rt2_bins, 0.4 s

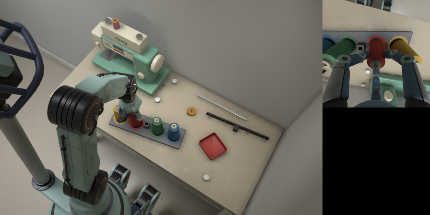R 312 76 106, 1 -3 -100, 29 96 -3, 35, tips 0 -25 146, 23 13 146, -22 12 146. Base. Camera -53 -358 1230, 36 28 -89, 56 -83 -3

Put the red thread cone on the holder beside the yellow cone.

0 128 128 128 128 128 128 182 128 112 134 144 139 134 112 139 135 128 128 128
